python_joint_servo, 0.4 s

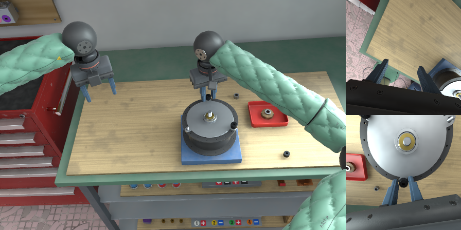R joints 104 56 -85 102 101 -104 -143, 757 -344 154, 0 0 -100, -18 98 0, 25. L joints 120 26 -97 94 -63 95 -99, 740 -3 249, 0 0 -100, 23 -97 0, 70. Torso joints 468. Camera 57 -214 930, 64 0 -77, -10 -99 -8
right.servo_j([1.810, 0.977, -1.482, 1.773, 1.759, -1.822, -2.500])
right.gripper.move(0.025)
left.servo_j([2.092, 0.453, -1.685, 1.639, -1.103, 1.650, -1.730])
left.gripper.move(0.070)
torso.move(0.468)

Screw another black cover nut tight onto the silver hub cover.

right.servo_j([1.813, 0.977, -1.484, 1.771, 1.761, -1.822, -2.602])
